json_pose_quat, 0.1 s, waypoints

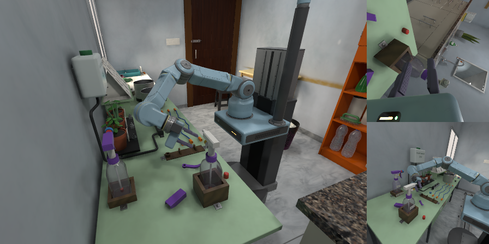R 506 325 179, -79 38 -48, -58 -22 78, 33. Camera 715 845 523, -28 -85 -45, -94 33 -4
{"arm": {"position": [0.506, 0.325, 0.179], "rotation": [0.162, 0.614, -0.601, -0.485], "gripper": 0.033}}

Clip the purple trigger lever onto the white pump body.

{"arm": {"position": [0.508, 0.299, 0.142], "rotation": [0.036, 0.806, -0.507, -0.303]}}
